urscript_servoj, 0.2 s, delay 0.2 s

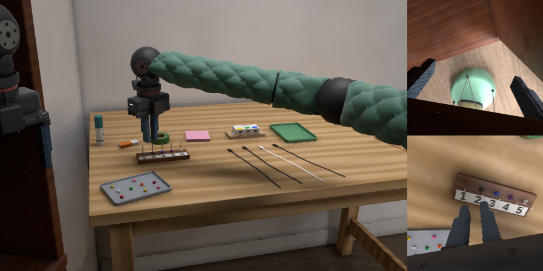R joints 78 41 -71 73 78 -98 34, 955 -351 875, 0 0 -100, -7 -100 0, 16. L joints 98 43 -86 110 99 -97 68, 716 139 1022, 0 0 -100, 0 -100 0, 110. Torso joints 558. Camera 118 369 1311, 62 -70 -37, -75 -67 1
servoj([1.3670, 0.7085, -1.2415, 1.2761, 1.3563, -1.7036, 0.5976]) # right
rq_move(218) # right
servoj([1.7136, 0.7516, -1.4945, 1.9282, 1.7214, -1.6941, 1.1905]) # left
rq_move(0) # left
set_torso([0.558])

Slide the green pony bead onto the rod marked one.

servoj([1.3493, 0.7040, -1.2375, 1.4564, 1.3725, -1.7326, 0.7781]) # right
servoj([1.7153, 0.7507, -1.4935, 1.9261, 1.7236, -1.6962, 1.1897]) # left
set_torso([0.555])
